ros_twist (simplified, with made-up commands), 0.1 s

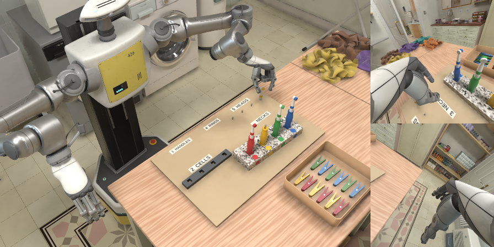R 553 -453 249, 0 0 -100, 98 -17 0, 104, tips 9 -10 133, 25 112 135, 7 113 135, -11 113 131. L 595 335 167, 34 -20 -92, -51 -86 0, 18, tips 15 -26 134, 16 -74 135, 7 -47 80, -11 -44 71. Base. Camera 1128 -572 1076, -51 45 -73, 70 71 -6

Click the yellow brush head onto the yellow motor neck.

right_twist: {linear: {x: 0.000, y: 0.000, z: 0.000}, angular: {x: 0.00, y: 0.00, z: 0.00}}
right_gripper: {position: 0.104}
right_thumb: {thumb_x: 0.000, thumb_y: 0.000, thumb_z: 0.000}
right_index: {index_x: 0.000, index_y: 0.000, index_z: 0.000}
right_middle: {middle_x: 0.000, middle_y: 0.000, middle_z: 0.000}
right_ring: {ring_x: 0.000, ring_y: 0.000, ring_z: 0.000}
left_twist: {linear: {x: -0.112, y: 0.152, z: -0.072}, angular: {x: 0.35, y: 0.61, z: 0.00}}
left_gripper: {position: 0.018}
left_thumb: {thumb_x: 0.000, thumb_y: 0.000, thumb_z: 0.000}
left_index: {index_x: 0.000, index_y: 0.000, index_z: 0.000}
left_middle: {middle_x: 0.000, middle_y: 0.000, middle_z: 0.000}
left_ring: {ring_x: 0.000, ring_y: 0.000, ring_z: 0.000}
cmd_vel: {linear: {x: 0.000, y: 0.000}, angular: {z: 0.00}}
